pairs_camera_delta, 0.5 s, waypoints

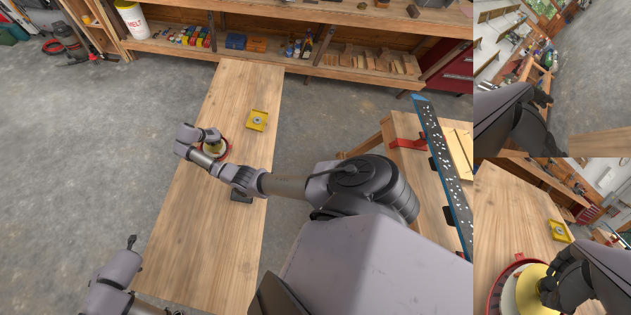R -128 -87 848, 0 41 91, 81 -54 24, 25, tips 15 27 124, 22 68 125, 5 66 125, -11 40 67, -27 38 59. L -406 409 552, -4 61 79, 97 -16 17, 96, tips 15 12 123, 26 -105 124, 5 -106 125, -16 -106 122, -40 -102 103. Base. Camera 831, 0 -41 -91

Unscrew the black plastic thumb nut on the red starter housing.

R: position x=+0 y=-2 z=-1 rotation rx=-0.2 ry=+2.0 rz=+3.5 grip=-17 thumb thumb_x=+1 thumb_y=+8 thumb_z=-2 index index_x=+0 index_y=-5 index_z=-1 middle middle_x=+0 middle_y=-6 middle_z=-2 ring ring_x=+0 ring_y=+0 ring_z=-3 little little_x=+0 little_y=+0 little_z=-2 | L: position x=+1 y=+0 z=+0 rotation rx=-0.2 ry=+0.0 rz=-0.1 | base forward=+0 left=+0 turn_left=+0.0
